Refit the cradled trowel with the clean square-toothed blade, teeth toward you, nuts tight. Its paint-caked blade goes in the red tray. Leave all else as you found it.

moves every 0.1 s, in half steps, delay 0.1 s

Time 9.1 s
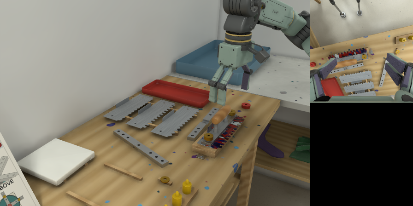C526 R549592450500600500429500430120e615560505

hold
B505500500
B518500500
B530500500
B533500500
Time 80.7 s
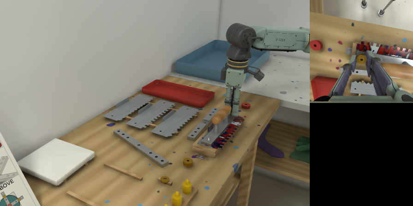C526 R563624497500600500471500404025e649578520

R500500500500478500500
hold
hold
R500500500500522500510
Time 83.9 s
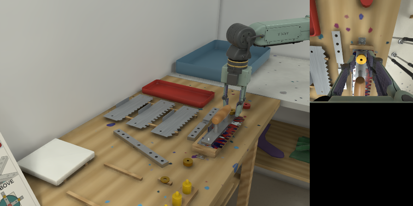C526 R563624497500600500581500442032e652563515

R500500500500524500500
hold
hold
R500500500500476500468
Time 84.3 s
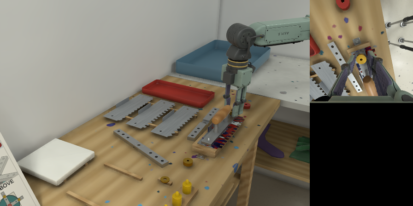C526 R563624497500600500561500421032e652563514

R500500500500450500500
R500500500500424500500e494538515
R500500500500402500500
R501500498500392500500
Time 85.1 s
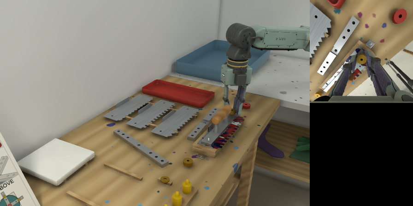C526 R563624497500600500597500526025e649576519

R503500500500390500500e500502500
R502500501501392498500e498494499
R502500501501392498500e497500500
R502500501501390498500e500498500
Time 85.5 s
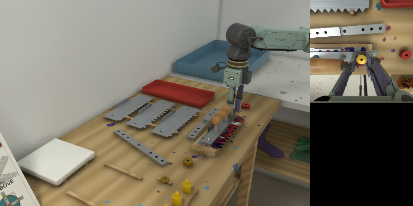C526 R563624496500600500546500589025e649577519

R502500501501390498500
R502500501500388500500e501494498
R502500501500390500500
R502500501501392498500e500496500
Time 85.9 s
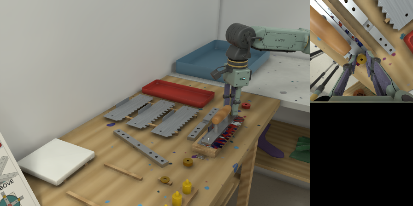C526 R563624496500600499465500594025e649577520

R500500503501390498500e501492498
R500500503500388500500e500500500
R500500503500390500500e503498500
R499500502502390501500
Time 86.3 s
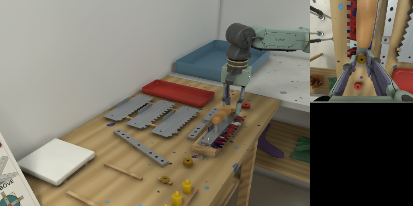C526 R563624496500600500408500538025e649577520

R500500500502388501500e500494497
R499500502500388500500e501494498
R500500500500390500500e501496498
R500498500500388500500e500500500
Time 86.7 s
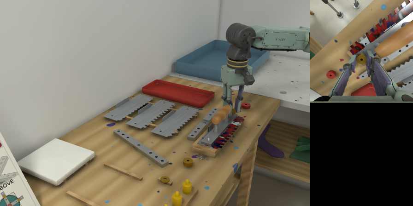C526 R563624497500600500409500458025e649577520

R500498500500388500500
R500496500500390500500
R500494500500396500500
R500492500500434500500
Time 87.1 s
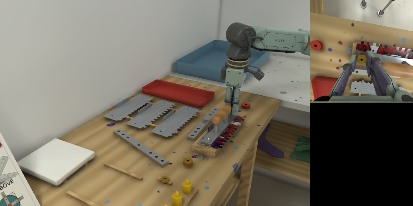C526 R563623497500600500471500404025e648581520

R500492500
R500494500
hold
hold
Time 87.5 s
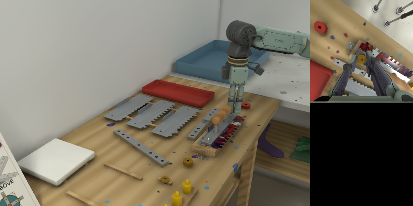C526 R563622497500600500499500400025e647583521

R501494508500524500500e517450488
R501488518500550500500e523434482
R503486532500574500500e522452484
R503492542500592500500e519462484
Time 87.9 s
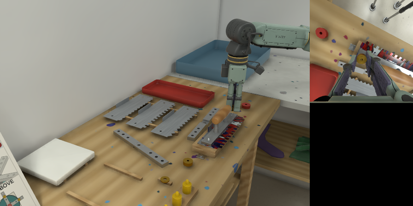C526 R563620498500600500481500402025e650575519

R504496548500602500500
R506498549502602501500
R506498552502604501500e513488492
R505500551500602500500e508488493
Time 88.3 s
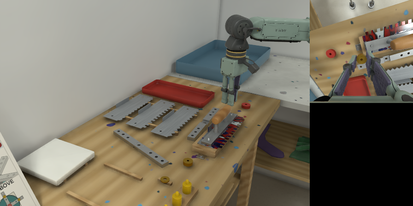C526 R564619509500600500420500440025e654568516

R503502550500602500500
R504502548500602500500
R505506546502602501500e502486494
R504514545502604501500e502504501
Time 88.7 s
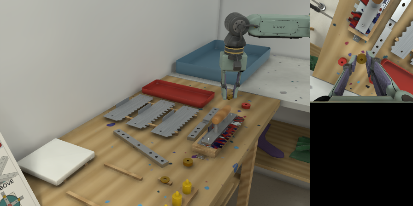C526 R565620519500600499401500513025e655564514

R503524537500600500500e500526510
R503534532500602500500e500520507
R502540527500586500500
R502544521500570500500
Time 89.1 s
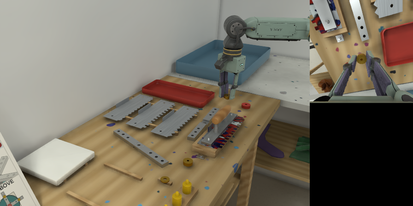C526 R566625528500600499439501579025e655567515

R500540510502540501500
R500528503
R501514498
hold
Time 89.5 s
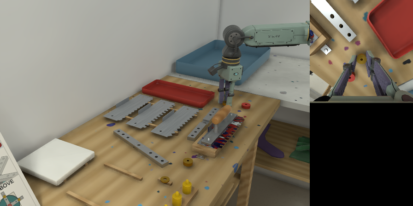C526 R566633531500600500468500595025e655568515

hold
R500502500498500499517
hold
hold
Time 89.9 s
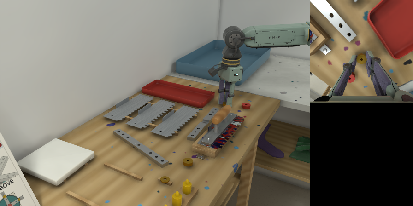C526 R566633531500600500467500595025e655568516

hold
hold
hold
R500488500
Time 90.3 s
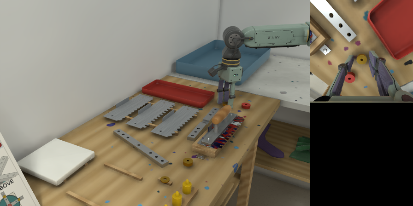C526 R566634531500600499467501595042e655568516

R500466500
R497450490500492500500
R492444471500478500500
R484442448501468498500
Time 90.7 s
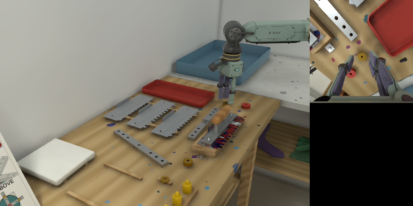C526 R566627530500600499465500594042e655566515

R478440429500468500500e482490501
R475438416500468500500e476504509
R475440416500470500500e470496507
R474452411498470499500e464480501
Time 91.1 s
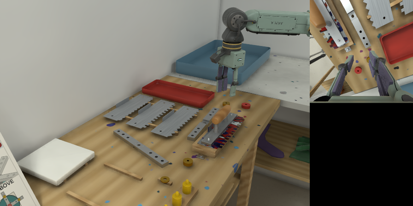C526 R561614516500600501444499583042e651563515

R472470404498470499500
R471484401498472499500
R469494397498472499500
R472502404499472502500
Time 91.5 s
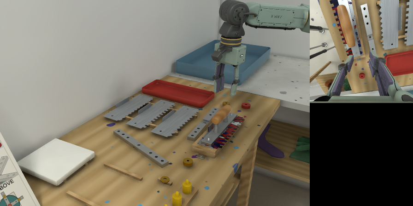C526 R556606495500600501427500568042e642559515

R475506414499474502500
R483520440498484499500e450530517
R492540474498494499500e468550523
R498554496
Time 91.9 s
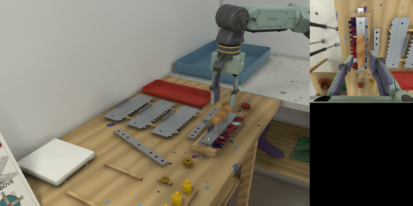C526 R551608477501600501416500554042e630559516

R500552500
R500536500
R500516500
hold
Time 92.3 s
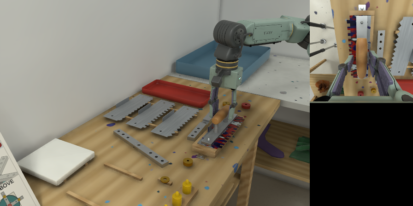C526 R550618476501600500416501554042e629566519

hold
hold
R500500500500500500460
R500500500500500500460
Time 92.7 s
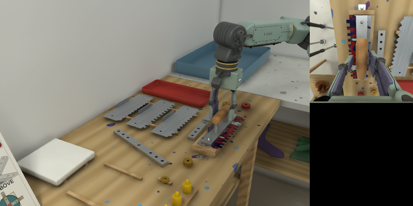C526 R550619476501600500416500554042e629566519

R500500500500500500460
R500500500500500500464
hold
hold
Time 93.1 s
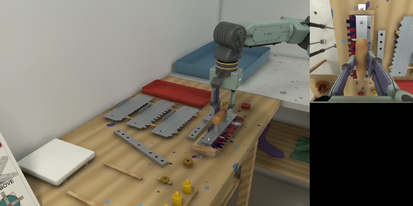C526 R550619476501600500416500554030e629566519

hold
hold
hold
hold
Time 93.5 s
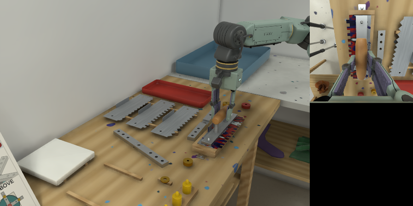C526 R550619476500600500416500554029e629566519

R500486500
R500470500
R500456500
R504452505
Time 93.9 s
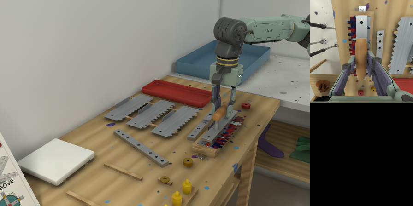C526 R550614476500600500416500554029e629565519

R524468525
R544486548
R557496560
R562498564
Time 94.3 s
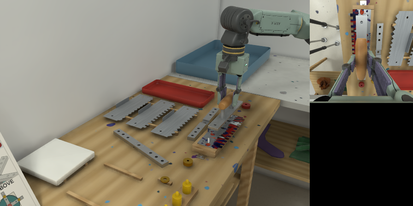C526 R557609483500600500416500554029e636564518

R561500563e582520491
R559502561e582496477
R559500561e578494473
R562500564e575504473
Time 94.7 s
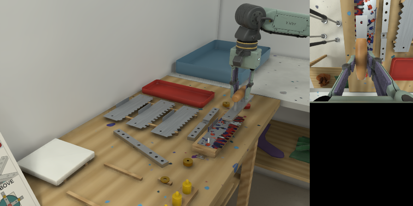C526 R570609497500600500416500554029e654568516

R559500564e570492467
R559500564e566492465
R561498563e556508472
R561500563e553504469
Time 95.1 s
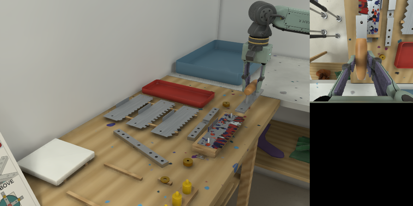C526 R583609511500600500416500554029e670567509

R556502559e546486465
R552506554e539494471
R537522537e528514486
R520542523e518524496
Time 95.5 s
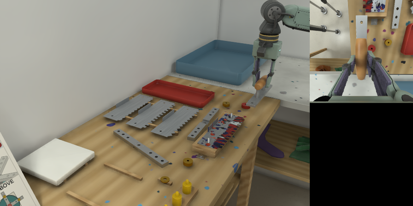C526 R595611524500600500416500554029e680568503

R507554510
R502560501
R501548498
R498530499
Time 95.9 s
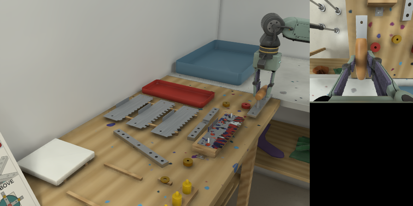C526 R597623525501600500416501554029e683574502

R500512500
hold
R500500500
hold
R500500500500500500510
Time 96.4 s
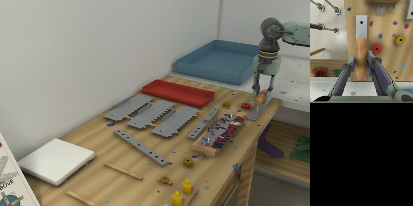C526 R597625525501600500416500554029e683576503

R500500500500500500509
hold
hold
R500496500
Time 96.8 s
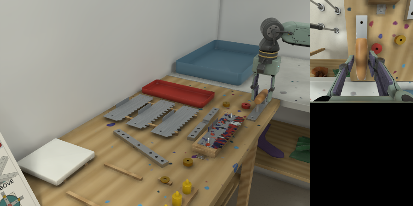C526 R597625525501600500416501554039e683576503

R500478500
R500458500
R500448500
R495452496
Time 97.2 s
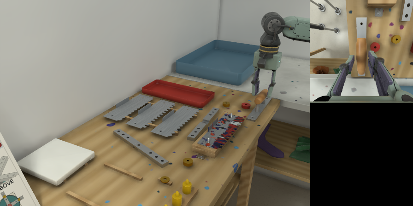C526 R597619526501600500416500554038e683573502

R474468478
R452486457
R439498447
R436500445
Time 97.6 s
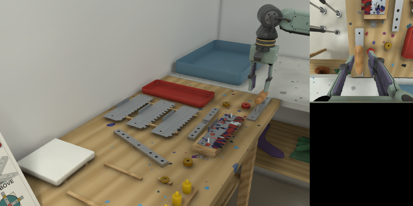C526 R590613519501600500416501554038e678569504

R435500444
R435500444
R435500444
R435500444e438474516
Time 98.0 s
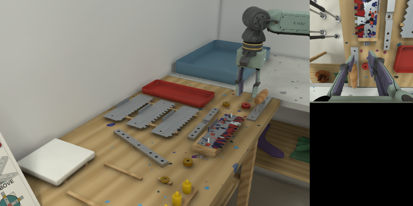C526 R575613507501600500416501554038e666564509

R436500442e432494524
R436500442e424512531
R436500445e423504523
R435500444e420492513
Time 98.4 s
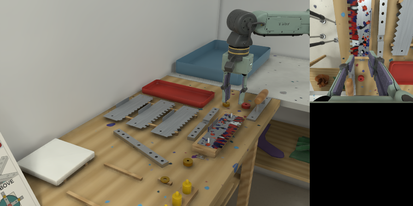C526 R561613494501600500416501554038e650562515

R435500444e415508517
R441502449e419516515
R453512460e437512508
R469526474e462508504
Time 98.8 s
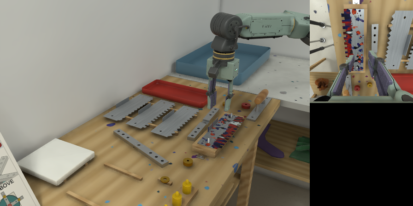C526 R548614482501600500416501554038e632562518

R487546488
R496560495
R498554499
R500536500
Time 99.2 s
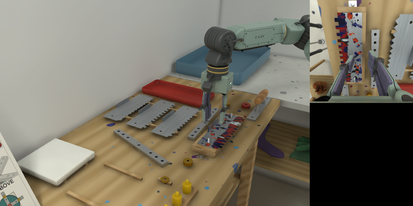C526 R545624480501600500416501554038e626566519

R502520501
hold
hold
hold
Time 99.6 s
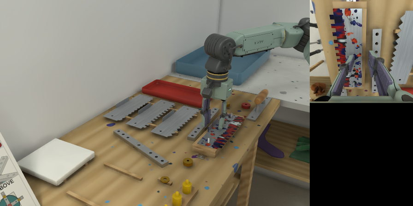C526 R545628480501600500416501554038e626568520

R500500500500498500462
hold
hold
hold
hold
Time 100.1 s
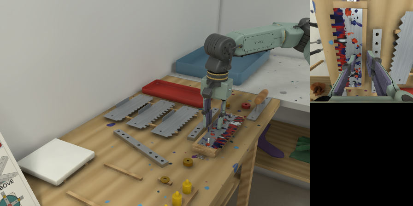C526 R545628480501600500415501553025e626568520

hold
hold
hold
hold
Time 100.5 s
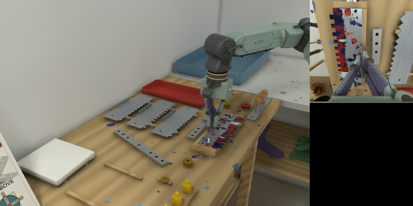C526 R545628480501600500415501553001e626568520

hold
hold
hold
R500498500500500500500
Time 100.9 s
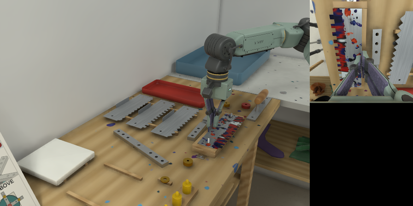C526 R545628480500600500415500553001e626568520

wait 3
R500484500
R500468500
R500450500
R499438502500502500500
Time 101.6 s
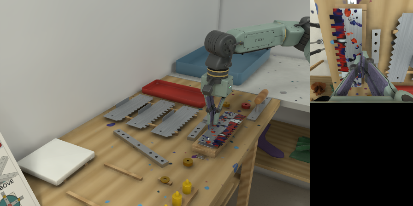C526 R545625480500600500415500553001e626567519

R498442513500508500500
R493458530500516500500
R487478555500530500500
R480492580500544500500
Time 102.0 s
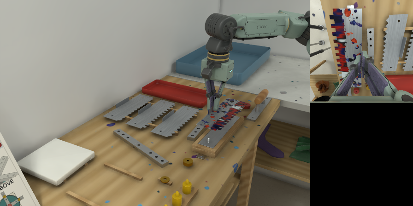C526 R544613483500600500419500559001e627562517

R477500598500552500500
R477502605500556500500
R476502609500558500500
R474500608502558501500
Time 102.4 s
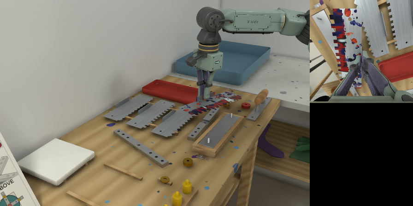C526 R539612503501600499446501584001e628561517

R474500605503558500500
R474500605503558500500
R473502610502558501500
R474502605502556501500
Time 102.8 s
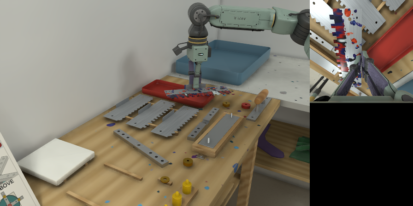C526 R534613527501600499488501599001e622561517

R474502608502558501500
R474502605503558500500
R475508596503552500500
R479520579502542501500
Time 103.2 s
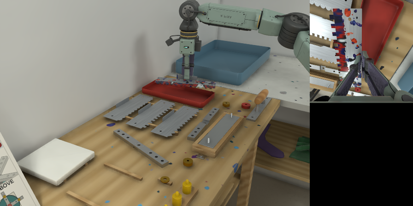C526 R528613550501600499531501595001e611564516

R486542552502530501500
R492562531503518500500
R495572514
R499570502
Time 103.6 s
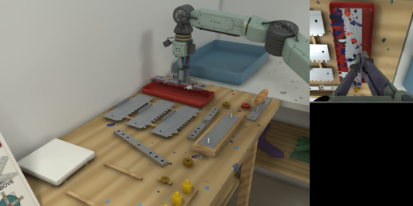C526 R525622563500600500553500585001e602570516

R501550498
R500526500
R498510499499500502500
hold
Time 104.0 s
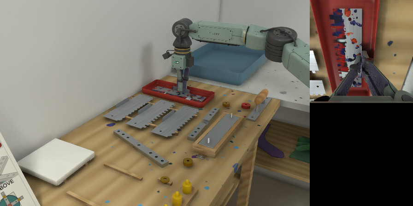C526 R525633563501600500553500585001e603575518

hold
R500502500500500500512
hold
R500502500
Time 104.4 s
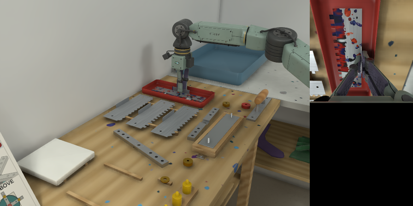C526 R525633563500600500553500585006e603575518

hold
hold
hold
R500488500
R500468500
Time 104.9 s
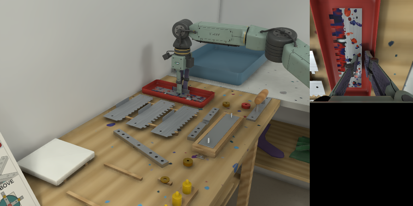C526 R525633563500600500553500585018e603575518

R497446498500482500500
R494434491500448500500
R482440477500432500500
R467460458500436500500
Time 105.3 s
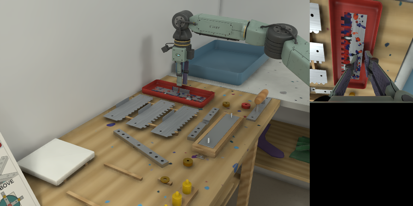C526 R524623562500600500537500593018e602571516

R451478436500440500500
R441490421500440500500
R435492414500438500500
R433494413500438500500
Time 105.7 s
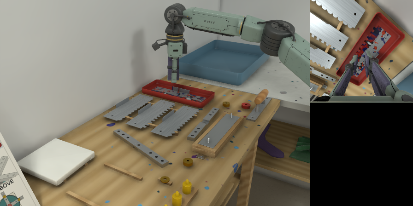C526 R515617549500600500489500599018e597569514

R435494414500438500500
R433494413500436500500
R433494413500438500500
R437494418498442499500
